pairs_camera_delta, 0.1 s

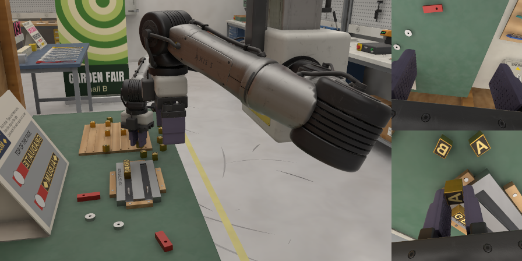R -190 37 1300, 0 94 34, 94 12 -32, 19. L -48 -6 731, 0 94 34, 19 33 -92, 94. Base. Camera 551, 0 -94 -34

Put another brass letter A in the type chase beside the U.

R: position x=-3 y=+20 z=-58 rotation rx=-0.3 ry=-12.6 rz=-5.0 grip=-9 | L: position x=+0 y=+0 z=+0 | base forward=+0 left=+0 turn_left=+0.0
